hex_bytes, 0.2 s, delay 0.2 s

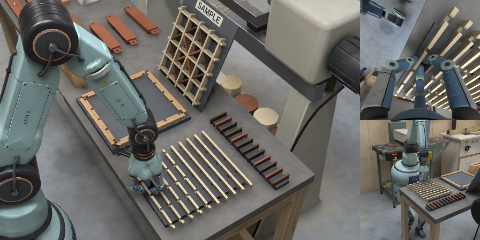R -100 1063 784, 0 100 0, 84 0 54, 12, tips 0 -14 147, 12 7 147, -12 7 147. Base. Camera 1092, 0 71 70, 100 1 0

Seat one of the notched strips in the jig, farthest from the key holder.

8008007E5800800800EB08008AE78974178175C8C4784758800800800
